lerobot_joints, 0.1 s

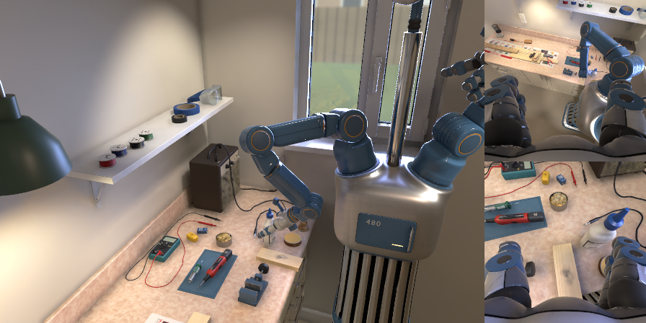R joints 50 70 6 136 53 -87 114, 153 -403 168, -21 -72 -66, -96 28 0, 115, tips 0 -72 116, 15 70 117, -15 71 117. L joints -54 -29 -29 111 14 68 39, 283 110 788, 19 -82 -55, -96 -28 9, 115, tips 0 72 116, 15 -71 117, -15 -71 117. Torso joints 529. Camera 1314 -52 1001, -84 -34 -42, -36 93 -3
{"right_j1.pos": 49.6, "right_j2.pos": 69.9, "right_j3.pos": 6.0, "right_j4.pos": 135.5, "right_j5.pos": 52.9, "right_j6.pos": -87.5, "right_j7.pos": 113.5, "right_grip.pos": 100, "right_thumb_x.pos": 0.0, "right_thumb_y.pos": -71.7, "right_thumb_z.pos": 115.7, "right_index_x.pos": 15.2, "right_index_y.pos": 70.5, "right_index_z.pos": 117.4, "right_middle_x.pos": -15.2, "right_middle_y.pos": 70.5, "right_middle_z.pos": 117.4, "left_j1.pos": -54.1, "left_j2.pos": -28.5, "left_j3.pos": -29.4, "left_j4.pos": 111.4, "left_j5.pos": 14.2, "left_j6.pos": 68.1, "left_j7.pos": 38.8, "left_grip.pos": 100, "left_thumb_x.pos": 0.0, "left_thumb_y.pos": 72.0, "left_thumb_z.pos": 115.6, "left_index_x.pos": 15.2, "left_index_y.pos": -70.7, "left_index_z.pos": 117.3, "left_middle_x.pos": -15.2, "left_middle_y.pos": -70.7, "left_middle_z.pos": 117.3, "t1.pos": 528.9}

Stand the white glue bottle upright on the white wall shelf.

{"right_j1.pos": 50.0, "right_j2.pos": 71.1, "right_j3.pos": 4.9, "right_j4.pos": 136.0, "right_j5.pos": 51.2, "right_j6.pos": -88.2, "right_j7.pos": 114.8, "right_grip.pos": 93, "right_thumb_x.pos": 0.0, "right_thumb_y.pos": -62.7, "right_thumb_z.pos": 115.7, "right_index_x.pos": 15.2, "right_index_y.pos": 61.5, "right_index_z.pos": 117.4, "right_middle_x.pos": -15.3, "right_middle_y.pos": 61.5, "right_middle_z.pos": 117.4, "left_j1.pos": -54.1, "left_j2.pos": -28.6, "left_j3.pos": -29.4, "left_j4.pos": 111.4, "left_j5.pos": 14.2, "left_j6.pos": 68.1, "left_j7.pos": 38.8, "left_grip.pos": 100, "left_thumb_x.pos": 0.0, "left_thumb_y.pos": 72.0, "left_thumb_z.pos": 115.6, "left_index_x.pos": 15.2, "left_index_y.pos": -70.7, "left_index_z.pos": 117.3, "left_middle_x.pos": -15.2, "left_middle_y.pos": -70.7, "left_middle_z.pos": 117.3, "t1.pos": 528.9}
